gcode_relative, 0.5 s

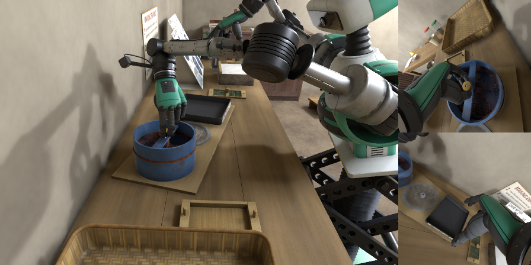R 474 -151 267, 0 0 -100, 100 0 0, 96, tips 15 -12 123, 24 105 124, 6 106 125, -10 40 67, -22 39 60. L 598 204 121, 1 0 -100, 46 -89 1, 22, tips 15 -27 124, 24 -65 125, 6 -63 125, -10 -43 56, -22 -42 51. Base. Camera 391 866 486, 15 -87 -48, -98 -18 2

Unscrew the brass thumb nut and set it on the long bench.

T2 G91 G1 X1.4 Y1.0 Z0.4 A0.5 B0.5 C-58.7 S27.7
T2 M100 (thumb) 0.1 3.5 -0.4
T2 M100 (index) 0.0 -1.8 0.0
T2 M100 (middle) 0.0 -4.3 0.3
T2 M100 (ring) 0.1 0.3 1.8
T2 M100 (little) 0.3 1.0 2.0
